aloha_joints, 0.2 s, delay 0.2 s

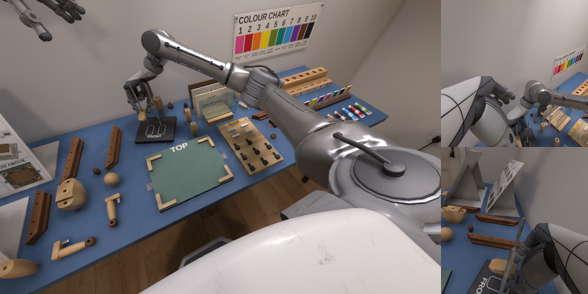R joints 69 32 -45 81 95 -74 -3, 682 5 108, -34 16 -93, 43 90 0, 7, tips 16 34 134, 17 67 135, 7 48 70, -11 45 62. L joints 90 60 -48 90 -78 73 -135, 594 61 410, -17 -47 -86, -94 34 0, 104, tips 9 10 133, 25 -112 135, 7 -113 135, -11 -113 131. Torso joints 573. Base. Head -27 52. Camera 123 -33 504, 54 -28 -79, -45 -89 0
[1.572, 1.050, -0.830, 1.565, -1.356, 1.269, -2.358, 1.00, 0.009, 0.010, 0.133, 0.025, -0.112, 0.135, 0.007, -0.113, 0.135, -0.011, -0.113, 0.131, 1.198, 0.555, -0.782, 1.409, 1.666, -1.297, -0.055, 0.07, 0.016, 0.034, 0.134, 0.017, 0.067, 0.135, 0.007, 0.048, 0.070, -0.011, 0.045, 0.062, 0.573, 0.000, 0.000, 0.000, -0.471, 0.908]

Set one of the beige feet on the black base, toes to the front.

[1.572, 1.050, -0.830, 1.566, -1.356, 1.268, -2.358, 1.00, 0.009, 0.010, 0.133, 0.025, -0.112, 0.135, 0.007, -0.113, 0.135, -0.011, -0.113, 0.131, 1.129, 0.527, -0.811, 1.383, 1.623, -1.244, -0.114, 0.00, 0.017, 0.040, 0.132, 0.017, 0.060, 0.133, 0.007, 0.048, 0.069, -0.011, 0.045, 0.062, 0.573, 0.000, 0.000, 0.000, -0.471, 0.908]
